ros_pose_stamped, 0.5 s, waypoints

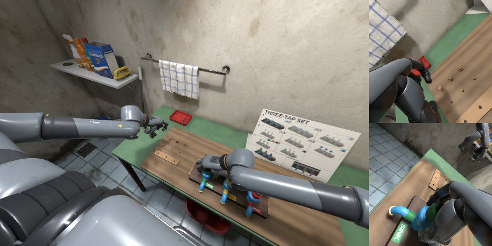R 410 71 106, 2 0 -100, 3 100 0, 48, tips 17 15 124, 26 79 125, 6 79 124, -13 40 66. L 456 388 182, 1 1 -100, -99 16 -1, 22, tips 17 -19 107, 26 -73 109, 6 -44 74, -13 -40 66. Base. Camera 122 40 704, 63 35 -70, 48 -88 0
right_pose: {position: {x: 0.4100, y: 0.0710, z: 0.1059}, orientation: {x: 0.017, y: 1.000, z: 0.002, w: 0.008}}
right_gripper: {position: 0.0481}
right_thumb: {thumb_x: 0.0170, thumb_y: 0.0146, thumb_z: 0.1237}
right_index: {index_x: 0.0265, index_y: 0.0792, index_z: 0.1251}
right_middle: {middle_x: 0.0056, middle_y: 0.0793, middle_z: 0.1242}
right_ring: {ring_x: -0.0131, ring_y: 0.0400, ring_z: 0.0664}
left_pose: {position: {x: 0.4557, y: 0.3877, z: 0.1819}, orientation: {x: -0.650, y: 0.760, z: -0.001, w: 0.006}}
left_gripper: {position: 0.0224}
left_thumb: {thumb_x: 0.0173, thumb_y: -0.0193, thumb_z: 0.1074}
left_index: {index_x: 0.0263, index_y: -0.0727, index_z: 0.1088}
left_middle: {middle_x: 0.0056, middle_y: -0.0438, middle_z: 0.0744}
left_ring: {ring_x: -0.0131, ring_y: -0.0403, ring_z: 0.0662}
base: {forward: 0.0000, left: 0.0000, turn_left: 0.000}

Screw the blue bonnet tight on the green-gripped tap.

right_pose: {position: {x: 0.4125, y: 0.0728, z: 0.1070}, orientation: {x: -0.299, y: 0.954, z: 0.002, w: 0.008}}
right_gripper: {position: 0.0487}
right_thumb: {thumb_x: 0.0171, thumb_y: 0.0147, thumb_z: 0.1237}
right_index: {index_x: 0.0262, index_y: 0.0800, index_z: 0.1251}
right_middle: {middle_x: 0.0056, middle_y: 0.0797, middle_z: 0.1242}
right_ring: {ring_x: -0.0133, ring_y: 0.0399, ring_z: 0.0665}
left_pose: {position: {x: 0.4555, y: 0.3879, z: 0.1819}, orientation: {x: -0.650, y: 0.760, z: -0.002, w: 0.006}}
left_gripper: {position: 0.0221}
left_thumb: {thumb_x: 0.0174, thumb_y: -0.0192, thumb_z: 0.1074}
left_index: {index_x: 0.0268, index_y: -0.0727, index_z: 0.1088}
left_middle: {middle_x: 0.0056, middle_y: -0.0438, middle_z: 0.0740}
left_ring: {ring_x: -0.0132, ring_y: -0.0402, ring_z: 0.0663}
